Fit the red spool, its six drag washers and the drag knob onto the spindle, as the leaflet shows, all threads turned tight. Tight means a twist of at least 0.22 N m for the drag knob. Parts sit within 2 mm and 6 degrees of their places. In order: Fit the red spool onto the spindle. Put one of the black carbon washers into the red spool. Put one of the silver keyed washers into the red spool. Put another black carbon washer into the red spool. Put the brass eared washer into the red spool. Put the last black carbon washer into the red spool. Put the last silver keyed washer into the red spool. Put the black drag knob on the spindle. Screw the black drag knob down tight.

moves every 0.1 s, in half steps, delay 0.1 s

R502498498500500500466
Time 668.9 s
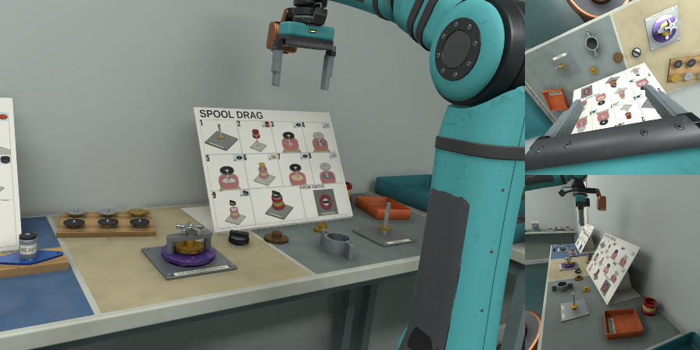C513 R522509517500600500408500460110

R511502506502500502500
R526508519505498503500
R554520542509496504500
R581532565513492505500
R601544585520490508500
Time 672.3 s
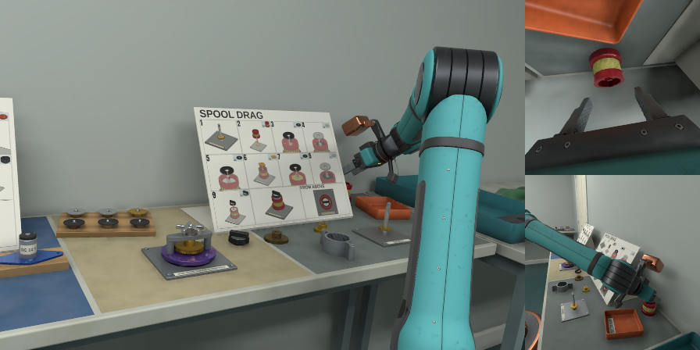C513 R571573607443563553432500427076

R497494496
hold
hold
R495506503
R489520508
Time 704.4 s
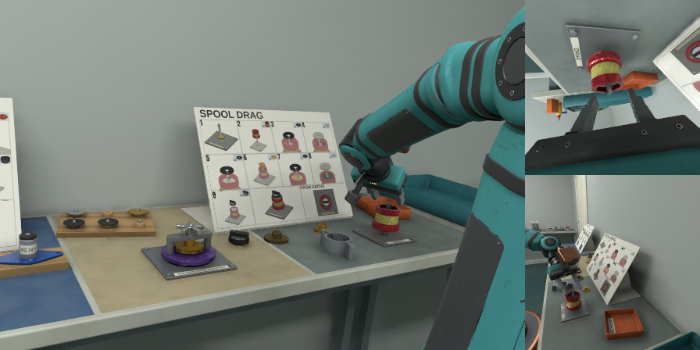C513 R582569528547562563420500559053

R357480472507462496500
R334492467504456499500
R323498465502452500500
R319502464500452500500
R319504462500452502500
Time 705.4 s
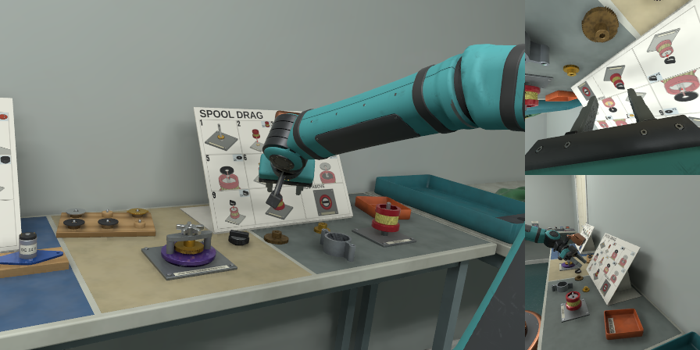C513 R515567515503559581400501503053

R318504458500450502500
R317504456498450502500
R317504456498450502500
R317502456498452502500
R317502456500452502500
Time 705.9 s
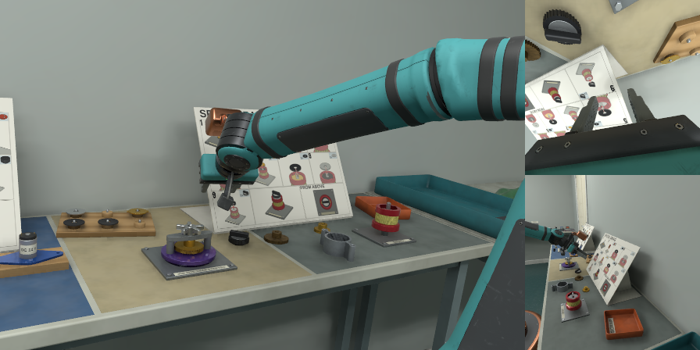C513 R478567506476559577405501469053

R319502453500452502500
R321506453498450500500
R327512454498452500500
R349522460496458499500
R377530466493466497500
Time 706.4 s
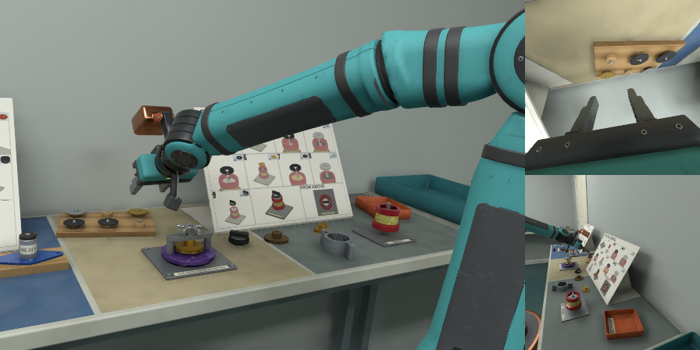C513 R439570496451560563422501438053

R416532476493476497500
R450532486493484497500
R478524492495492497500
R493516495
R498508498498498498500
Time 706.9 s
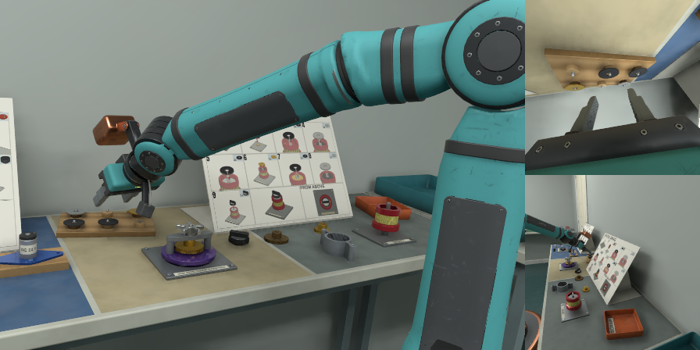C513 R427576493446564555429500430053

hold
R502500500
hold
hold
hold
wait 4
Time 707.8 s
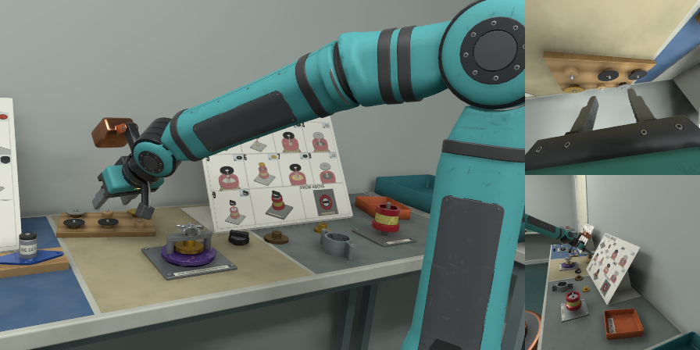C513 R427577493446564554429500429053

hold
R499508504
R496520509
R493536514
R490544512
R494544509
R498538502
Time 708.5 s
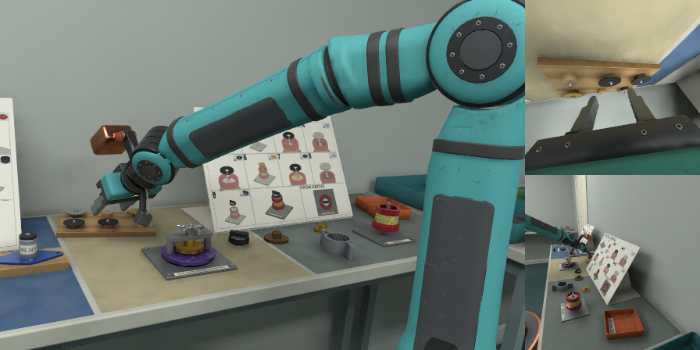C513 R426582495446564554429500429053

R500524500
hold
hold
hold
hold
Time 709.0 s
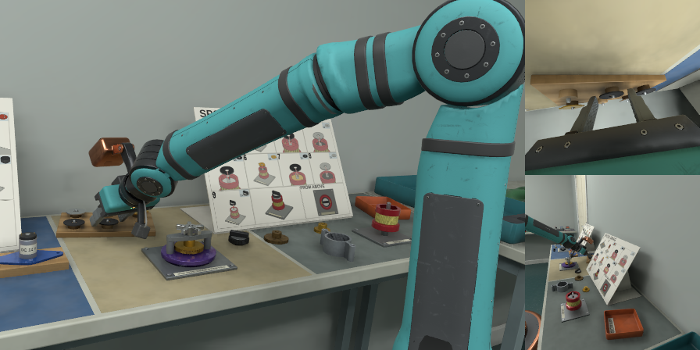C513 R425587496446564554429500429053

R504496499500500500460
R504496499500500500460
R502496500500500500460
R502498500
R502490500
R502474500
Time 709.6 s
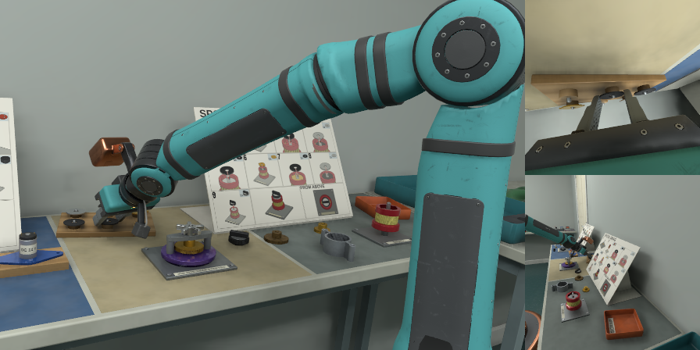C513 R425587496446564554429500429040

R511448502503502504500
R524422505505504505500
R555410511507510507500
R598408521507516507500
R637422529507522507500
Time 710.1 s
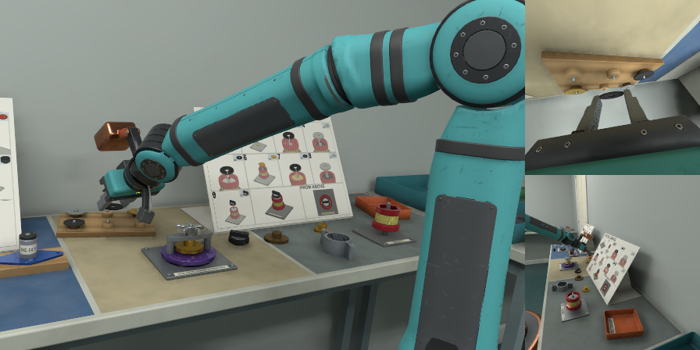C513 R428577497446562556428500431040

R660442535505524505500
R673462536502526502500
R677476537502528500500
R681484536500530498500
R681488536500530498500
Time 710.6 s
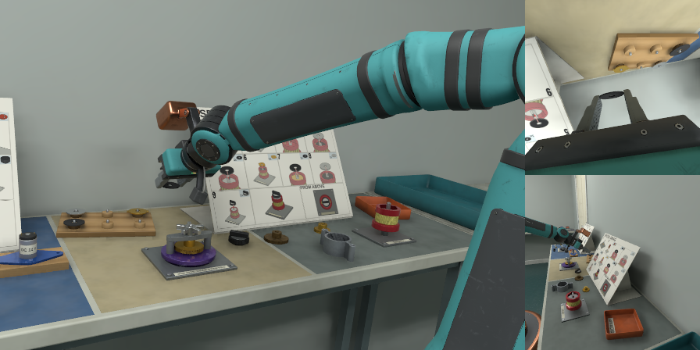C513 R459565503454559566418499443040

R681490538500530498500
R681490538500530500500
R683490536502530500500
R683490536502530498500
R683488536502530498500
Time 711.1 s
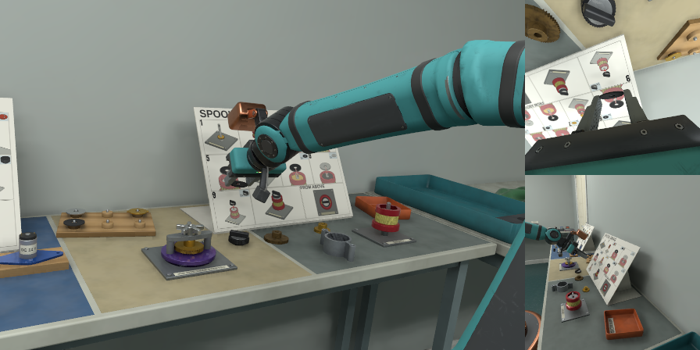C513 R496563512468559574408499461040

R683490536500530498500
R683490536500530498500
R685490536500530498500
R685490536500530498500
R685490536500530498500
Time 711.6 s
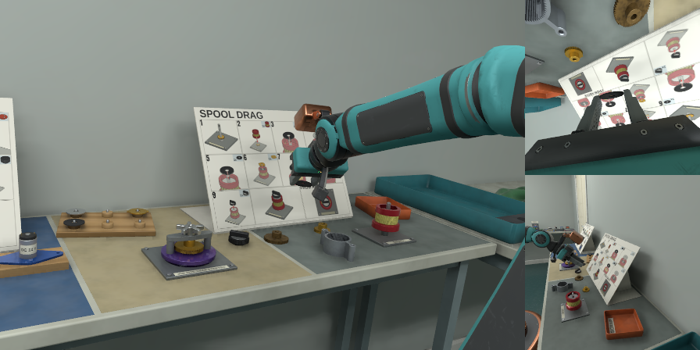C513 R533562519483559579402499480040

R685492536500530498500
R685496534500530498500
R670508531496526499500
R646522525492524500500
R608534519489518498500
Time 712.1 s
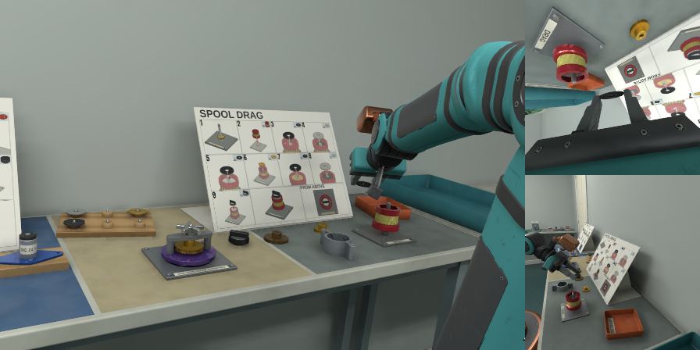C513 R569561526499559580400499499040

R568538511491512498500
R535534503494506499500
R514524499
R506514499
hold
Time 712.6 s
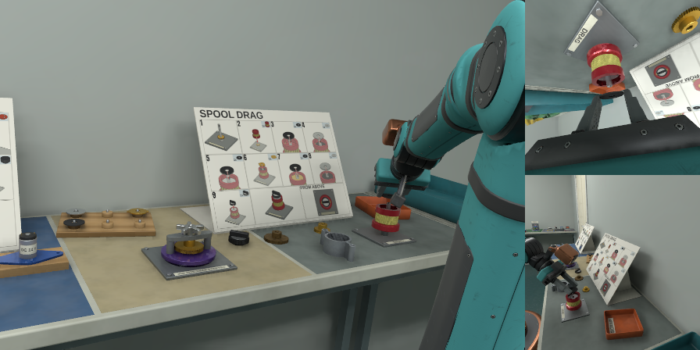C513 R583568529505564577400500507040

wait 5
R500498498
hold
hold
R497500496
R497504496
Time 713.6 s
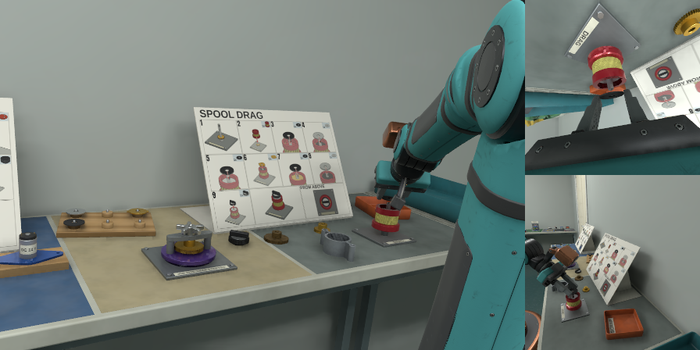C513 R583569529505564577400500507040

R500510498
R500514498
R502514498
R500512498
R502508498
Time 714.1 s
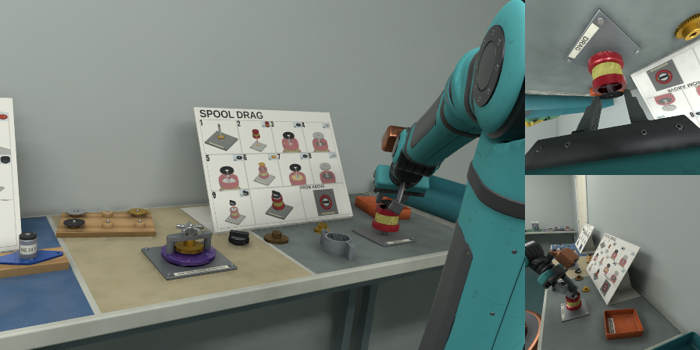C513 R583571529505564577400500507040

hold
hold
hold
R500498498500500500513
hold
hold
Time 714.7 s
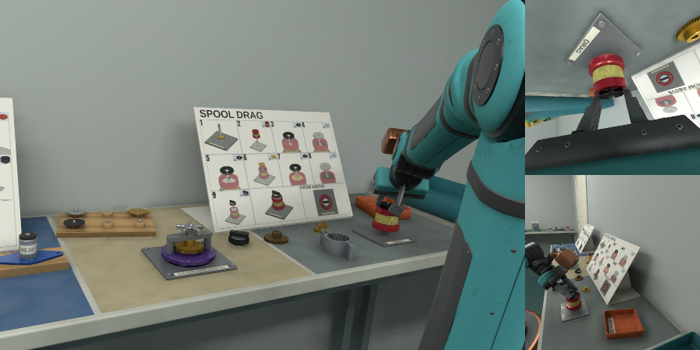C513 R583572529505564577400500507048

hold
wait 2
R498476498502500500505
R487452497506498499500
R452432487510496498500
R411428475510492500500
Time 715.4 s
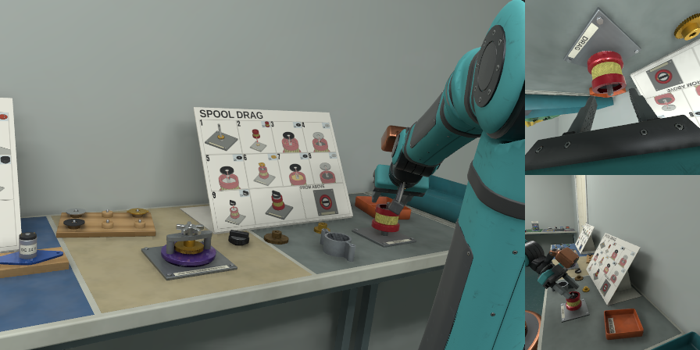C513 R582569529505563577400500507058

R372442465508490500500
R351460459506488501500
R341476459504486501500
R339486460502486500500
R337490462500486500500
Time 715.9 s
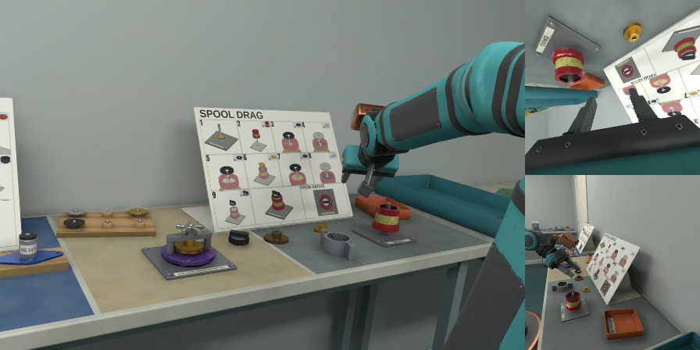C513 R559559523501559581400500501058

R335492464500486500500
R332492467500486502500
R326494470500484502500
R321494475498484502500
R318494480498484502500
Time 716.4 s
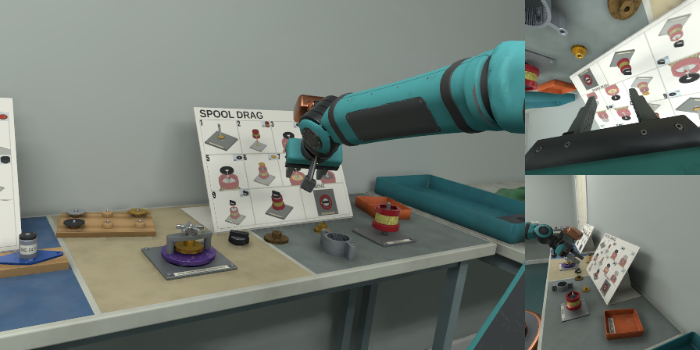C513 R525557516494559581400501492058

R317492484498486502500
R316492491500486502500
R315494495500484500500
R316494501500484500500
R317500503498484500500
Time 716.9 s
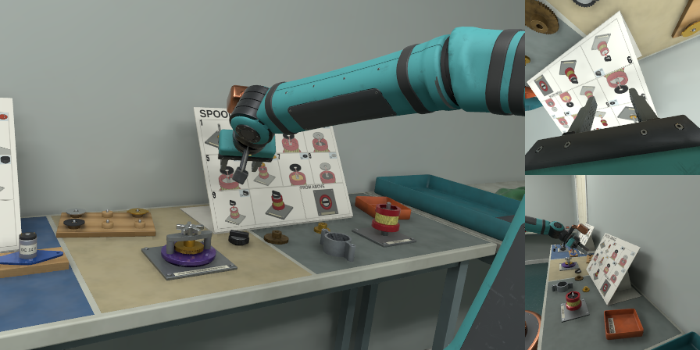C513 R488555513486559580402500482058

R318508507498486500500
R322528508496486501500
R330552508496488499500
R358574505494490499500
R395590503492492500500
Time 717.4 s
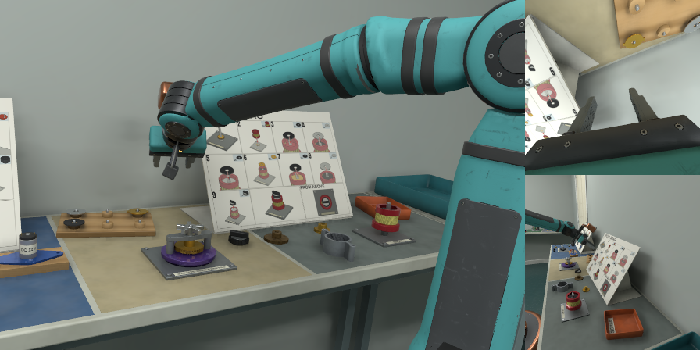C513 R451559514479560577404500473058

R437586501492494500500
R469570500494496499500
R489548498
R498528498
R500514498498500500500
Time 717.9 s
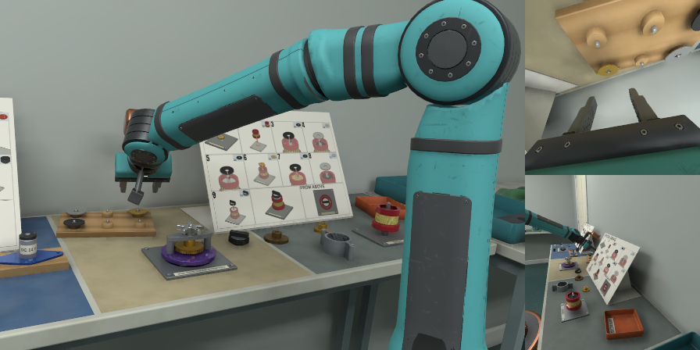C513 R437575515477564573405500469058

R502506500
hold
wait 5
R504496499
hold
hold
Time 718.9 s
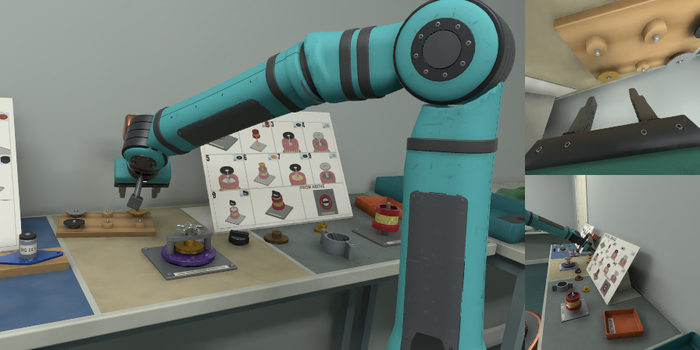C513 R437577515477564573405500469058

R501508506
R500520512
R499536516
R499544515
R500544510
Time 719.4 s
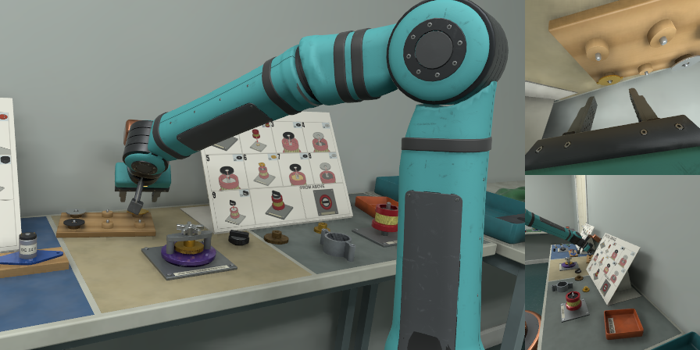C513 R437581517477564573405500469058

R501536504
R502522502
hold
hold
hold
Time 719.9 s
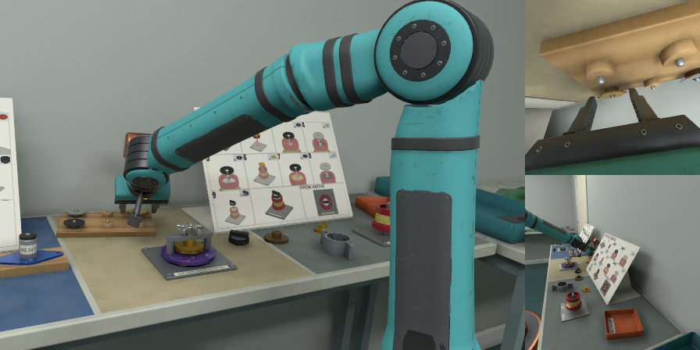C513 R436587518477564573405500469058

hold
R502496498500498500460
R502496498500498500460
R502496500500500500460
R502498500500500500490
R502490500500500500490
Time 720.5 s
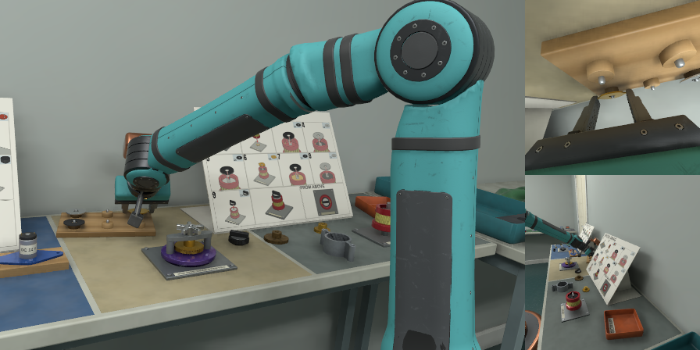C513 R436587518476564573405500469048

R502474500500500500490
R506448499502500502500
R512422498505500503500
R533400493507500503500
R564386485509498502500
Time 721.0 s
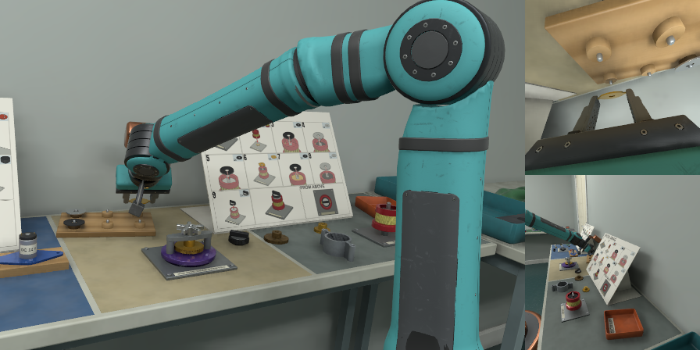C513 R437579518476563574405500469048

R601394475509496502500
R630412469507494503500
R652438465505494503500
R659462461502494502500
R666480462502494500500
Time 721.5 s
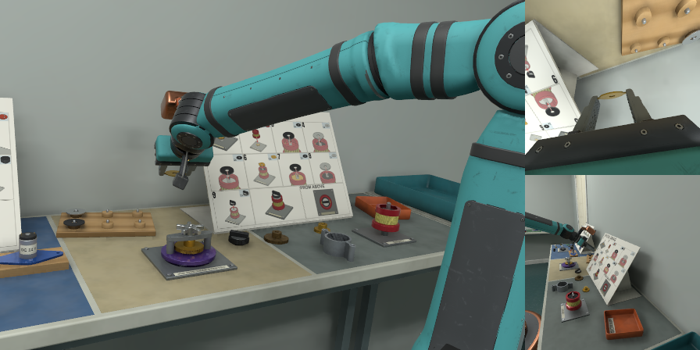C513 R460561513472559575406500466048

R668490464502494500500
R669496467500494500500
R670498471500494500500
R663498477500494500500
R652496485
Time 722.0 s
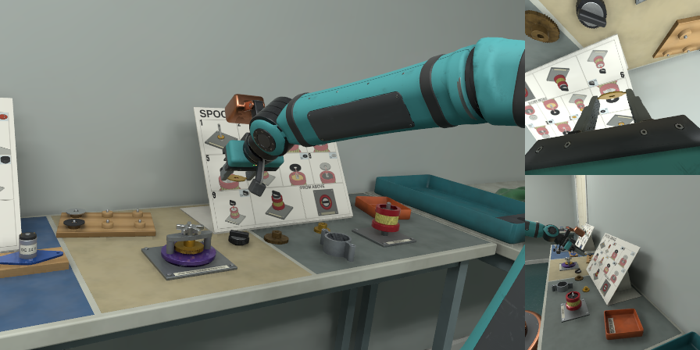C513 R494559506468559574408499461048

R640496494502496498500
R633496501500494498500
R628498506500494498500
R625498513500494500500
R622498520
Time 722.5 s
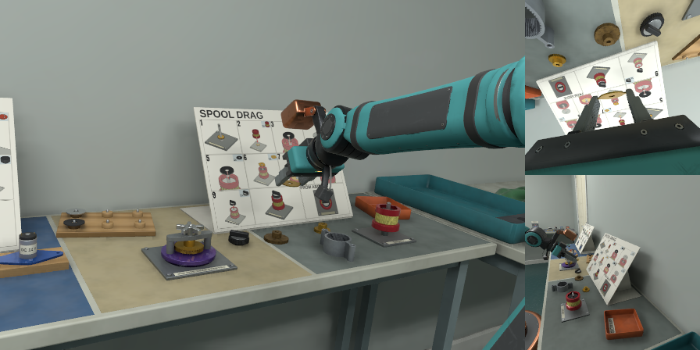C513 R523559506465559573410500457048

R620496528502494500500
R619496535
R619496543500494498500
R625498552500494498500
R631500561500492498500
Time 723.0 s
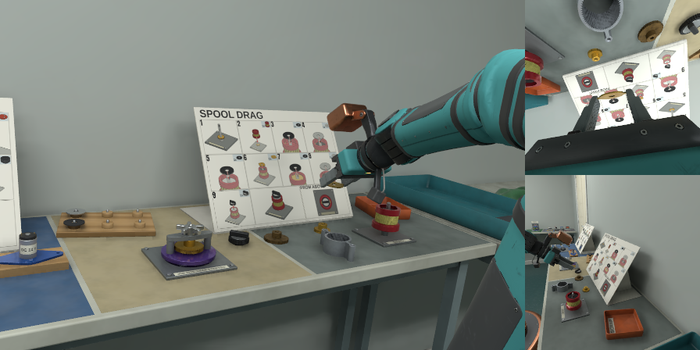C513 R547559512462559572411500454048

R638504568500492498500
R643508571498492498500
R631520563495494497500
R610534551491494496500
R576540533491496496500
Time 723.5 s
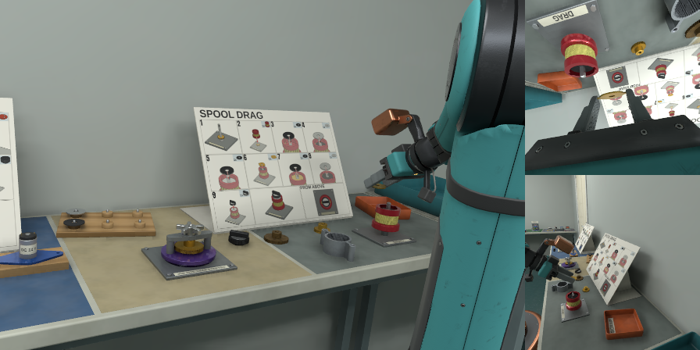C513 R575561525459560569414500449048

R545540519491498496500
R520530508
R506520501497500496500
R502512498
R500504498
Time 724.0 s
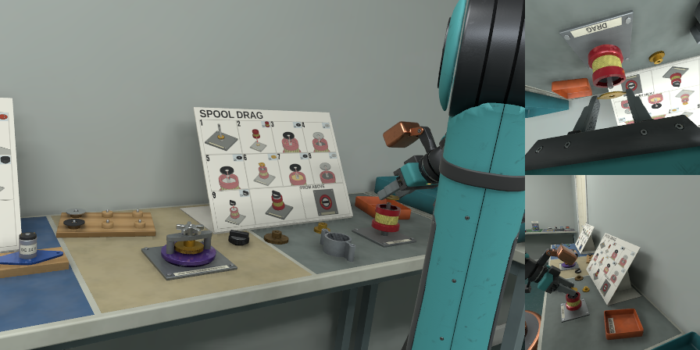C513 R582568529460564566415500448048

hold
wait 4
R497498496
hold
hold
hold
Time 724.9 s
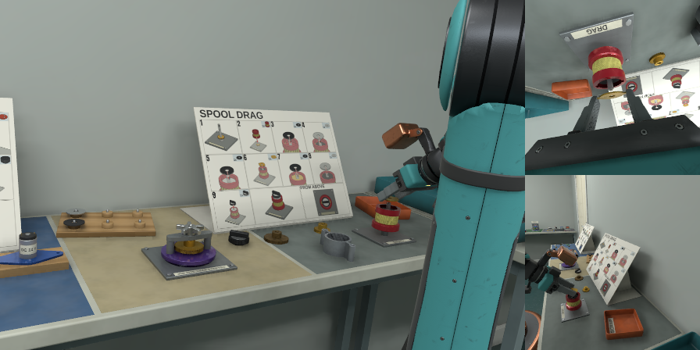C513 R582569529460564565415500448048

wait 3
R500500498
R500504498
R500508498
R500512498
R500514498
R500514498
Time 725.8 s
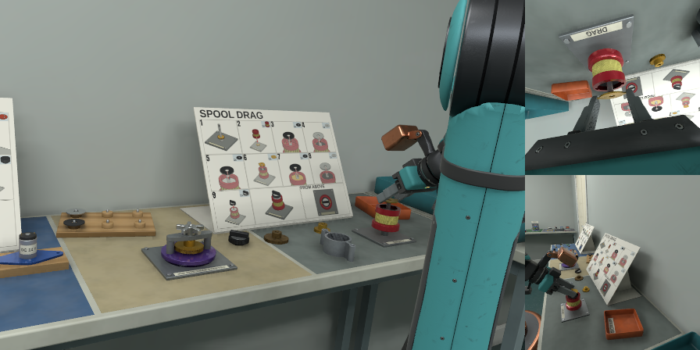C513 R582570529460564565415500448048

hold
hold
hold
hold
R500498498500500500510
hold
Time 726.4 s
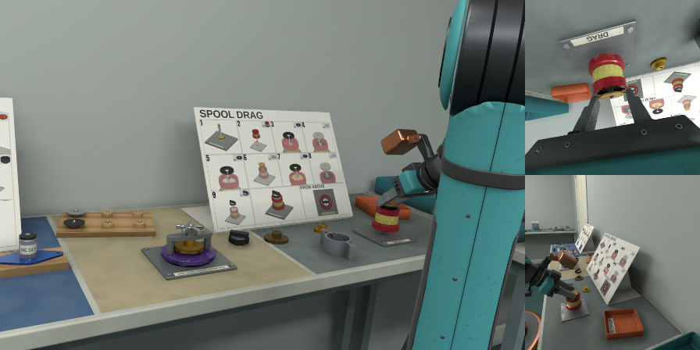C513 R582572529460564565415500448048

hold
hold
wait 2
R497478496502500502500
R487456497505500503500
R455438489507498505500
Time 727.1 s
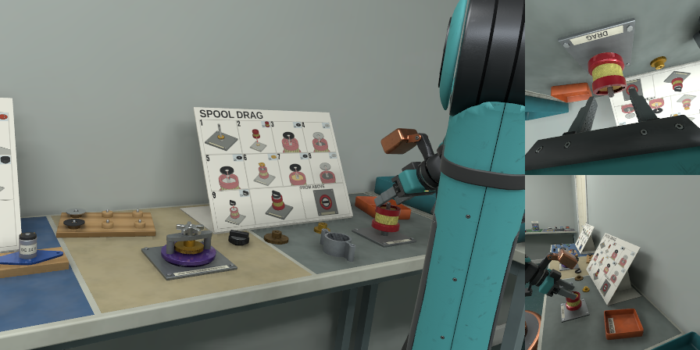C513 R582571529460564566415500448058

R414436479509496506500
R375452468507492505500
R352472463505492503500
R339490460502490502500
R334498458502492502500
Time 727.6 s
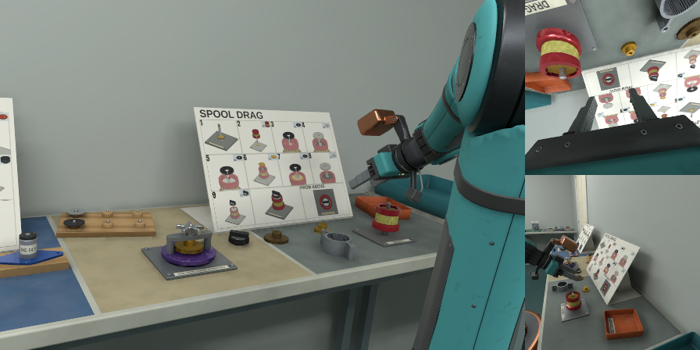C513 R561561524456560567417500445058

R334504458502490502500
R336506458500490502500
R338506458500490502500
R340506457500490502500
R340508457500490502500
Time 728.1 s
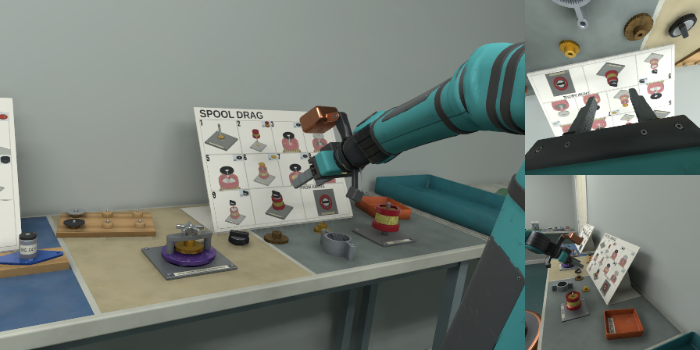C513 R527562516452559564420500440058

R341508459500490502500
R337506460500490502500
R334506458500490500500
R332506457500490500500
R330506457500490502500
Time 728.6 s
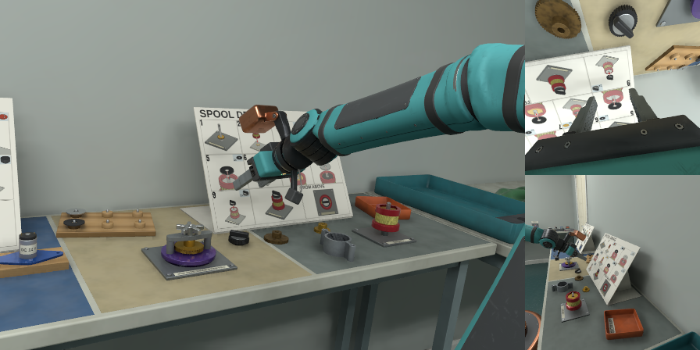C513 R495564508448559561424500435058

R330508457500490502500
R328506456500490502500
R328506456500490502500
R328506456500490502500
R328508456500490502500
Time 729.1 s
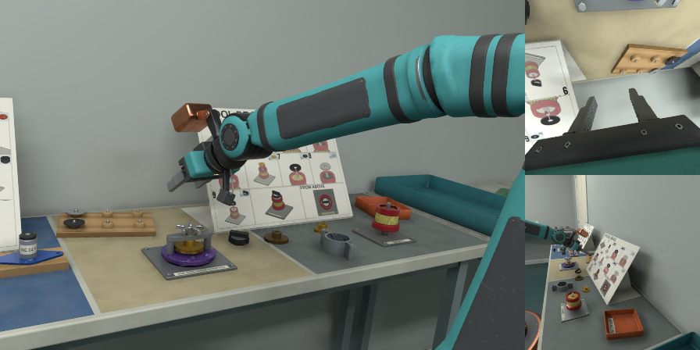C513 R460566500444559558428500431058

R328508456500490502500
R330512455500490500500
R334516458498490500500
R354526463498490498500
R379534468495492497500
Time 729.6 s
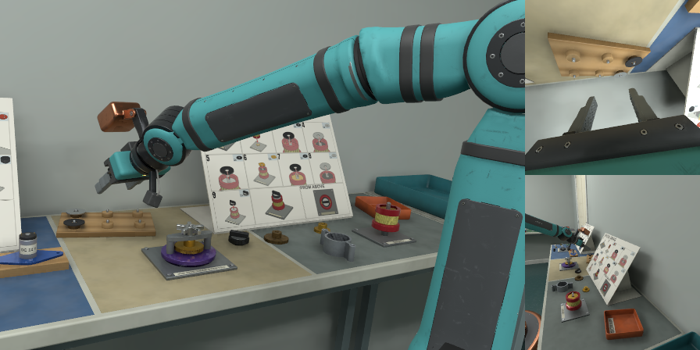C513 R423569491441560554433500426058

R418536476495494495500
R450534484495496495500
R476526493495498495500
R491518496
hold
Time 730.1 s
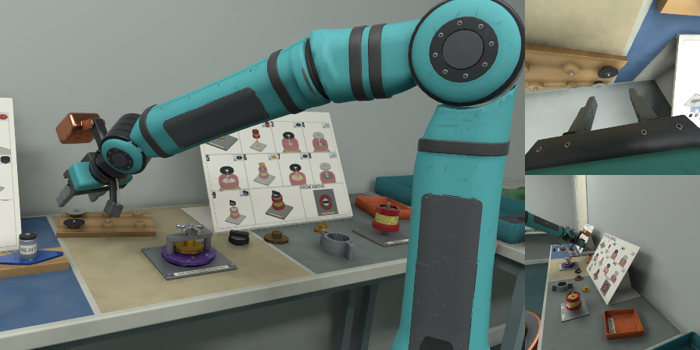C513 R411575488442564551435500424058

hold
R502500500
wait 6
R504496499
hold
hold
hold
R499508504
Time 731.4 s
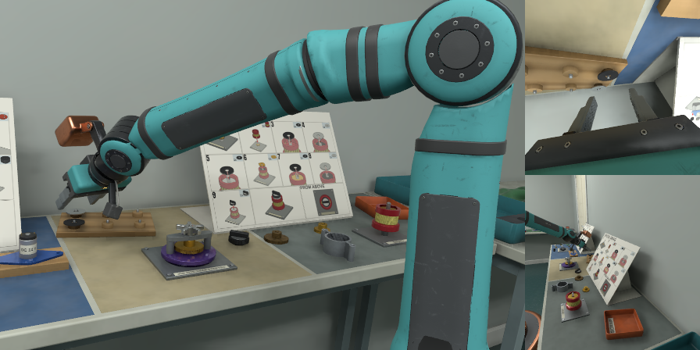C513 R411577488442564550435500424058

R496520509
R492536512
R492544512
R495544507
R499538504
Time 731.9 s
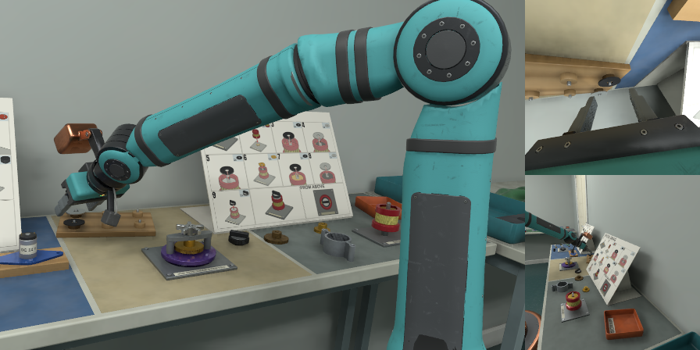C513 R410582489442564550435500424058

hold
R502510500
hold
hold
hold
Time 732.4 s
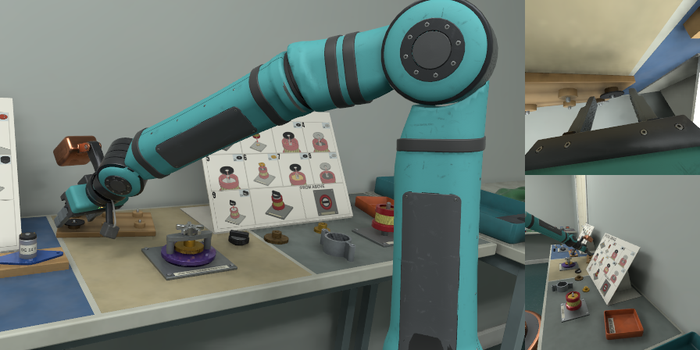C513 R409587490442564550435500424058

R502496500500500500460
R502496500500500500460
R502496500500500500460
R502496500500500500460
R502494500
R502480500
